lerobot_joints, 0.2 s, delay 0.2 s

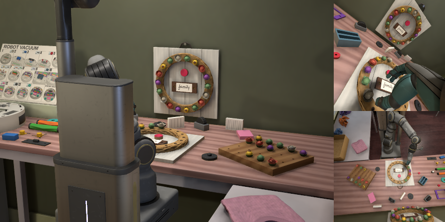R joints 26 -24 65 113 -12 60 67, 349 214 915, -1 0 -100, 92 -40 -1, 48, tips 12 9 104, 20 70 105, 5 70 105. Torso joints 371. Base. Camera -1166 -683 1381, 88 41 -25, 42 -91 0
{"j1.pos": 26.5, "j2.pos": -23.9, "j3.pos": 64.8, "j4.pos": 113.4, "j5.pos": -11.9, "j6.pos": 60.0, "j7.pos": 67.4, "grip.pos": 60, "thumb_x.pos": 12.4, "thumb_y.pos": 8.7, "thumb_z.pos": 104.5, "index_x.pos": 19.6, "index_y.pos": 69.9, "index_z.pos": 105.4, "middle_x.pos": 5.2, "middle_y.pos": 69.6, "middle_z.pos": 104.8, "t1.pos": 371.0, "forward.pos": 0.0, "left.pos": 0.0, "turn_left.pos": 0.0}

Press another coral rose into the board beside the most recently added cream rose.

{"j1.pos": 27.6, "j2.pos": -13.6, "j3.pos": 51.5, "j4.pos": 105.1, "j5.pos": -4.4, "j6.pos": 59.5, "j7.pos": 43.8, "grip.pos": 60, "thumb_x.pos": 12.5, "thumb_y.pos": 9.1, "thumb_z.pos": 104.5, "index_x.pos": 19.6, "index_y.pos": 70.2, "index_z.pos": 105.4, "middle_x.pos": 5.2, "middle_y.pos": 69.7, "middle_z.pos": 104.8, "t1.pos": 371.1, "forward.pos": -0.2, "left.pos": 0.0, "turn_left.pos": 0.0}
